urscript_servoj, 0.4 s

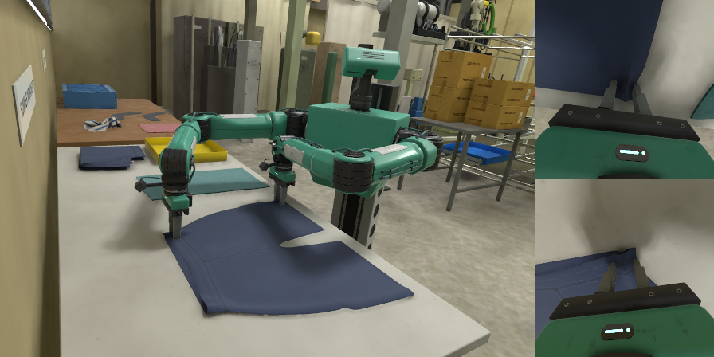R joints 88 37 -91 77 -92 87 -113, 703 -257 16, 0 0 -100, -45 -89 0, 31. L joints 88 -11 -94 112 87 -87 96, 274 -170 14, 0 0 -100, -46 -89 0, 30. Torso joints 519. Base. Camera 1344 446 513, -80 -51 -32, -56 83 9
servoj([1.5308, 0.6465, -1.5905, 1.3366, -1.5987, 1.5165, -1.9788]) # right
rq_move(183) # right
servoj([1.5379, -0.1998, -1.6485, 1.9529, 1.5100, -1.5166, 1.6810]) # left
rq_move(186) # left
set_torso([0.519])
set_base([0.000, 0.000, 0.0000])

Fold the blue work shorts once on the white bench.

servoj([1.5290, 0.6320, -1.5893, 1.3211, -1.5963, 1.5160, -1.9802]) # right
rq_move(213) # right
servoj([1.5347, -0.1840, -1.6529, 1.9633, 1.5067, -1.5129, 1.6758]) # left
rq_move(211) # left
